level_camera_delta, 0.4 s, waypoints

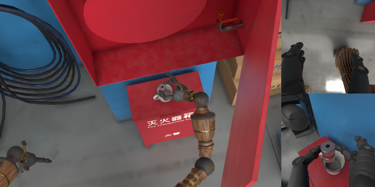R -78 1777 753, -81 38 46, 49 0 87, 33, tips 0 -27 145, 23 77 145, 0 24 147, -23 77 145. L -749 1792 365, 0 100 0, 98 0 18, 126, tips 0 76 145, 23 -74 147, 0 -74 147, -23 -74 147. Camera 1929, -10 92 38, 99 11 0

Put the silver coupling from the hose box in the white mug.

R510534512500499500486t500514496i500500500m500479493r500500499 L500499501
